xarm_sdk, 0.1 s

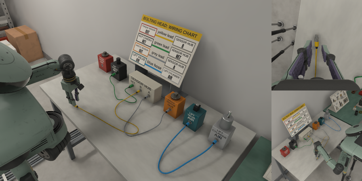R 461 269 55, 0 4 -100, 96 29 1, 26. Base. Camera 126 -589 801, 54 57 -62, 73 -68 1
arm.set_servo_cartesian([461.2, 269.4, 55.0, 179.2, -2.1, 106.7])
arm.set_gripper_position(186)
base.move(0.0, 0.0, 0.0)

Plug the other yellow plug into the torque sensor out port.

arm.set_servo_cartesian([462.8, 265.5, 28.1, 180.0, -2.5, 106.6])
base.move(0.2, 0.0, 0.0)
